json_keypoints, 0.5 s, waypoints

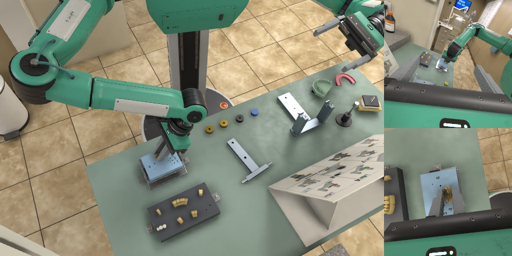R 514 -183 64, 15 -50 -85, -96 -27 -1, 17. L 430 294 331, 33 -94 -7, -92 -34 20, 110. Base. Camera 954 -160 899, -52 9 -85, 17 99 0
{"right": {"points": [495.4, -122.6, 166.1, 531.3, -178.2, 64.4, 496.2, -188.1, 64.0]}, "left": {"points": [390.5, 406.9, 339.6, 370.2, 272.0, 344.4, 489.8, 315.7, 318.3]}, "base": [0.0, 0.0, 0.000]}

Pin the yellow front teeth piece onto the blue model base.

{"right": {"points": [496.2, -122.5, 165.8, 538.4, -176.0, 63.7, 488.8, -190.0, 63.5]}, "left": {"points": [390.4, 407.0, 339.8, 370.0, 272.2, 344.3, 489.7, 315.8, 318.4]}, "base": [0.0, -0.1, 0.000]}
